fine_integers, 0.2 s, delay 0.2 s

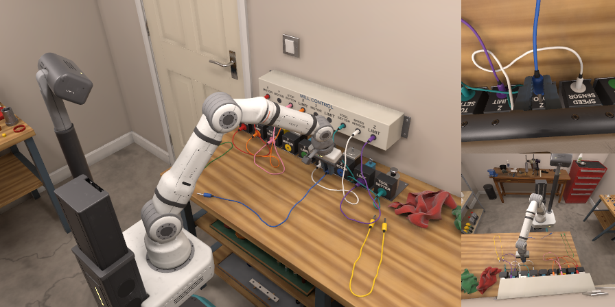R 651 -230 91, 28 -1 -96, 3 100 0, 14. Base. Camera -434 -910 1110, 54 60 -59, 69 -71 -9
65108,-22976,9090,417,28566,-36,1447,0,0,0

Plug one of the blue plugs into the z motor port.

67062,-23014,3498,410,28554,-33,46,-2,1,1
